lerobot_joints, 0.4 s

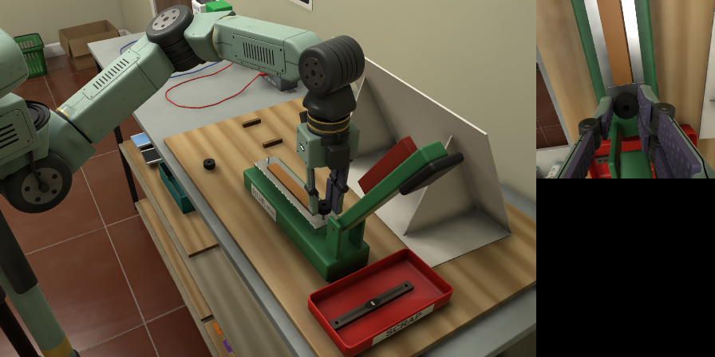R joints 7 114 83 92 65 95 -159, 501 -431 123, 0 0 -100, 83 -55 0, 25. Torso joints 567. Camera -28 -731 638, 62 49 -61, 60 -80 -3
{"j1.pos": 7.0, "j2.pos": 114.3, "j3.pos": 82.6, "j4.pos": 92.4, "j5.pos": 65.3, "j6.pos": 95.5, "j7.pos": -158.9, "grip.pos": 21, "t1.pos": 567.3}

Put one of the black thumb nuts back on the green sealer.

{"j1.pos": 6.9, "j2.pos": 113.6, "j3.pos": 83.4, "j4.pos": 93.4, "j5.pos": 66.0, "j6.pos": 94.5, "j7.pos": -159.2, "grip.pos": 17, "t1.pos": 567.3}
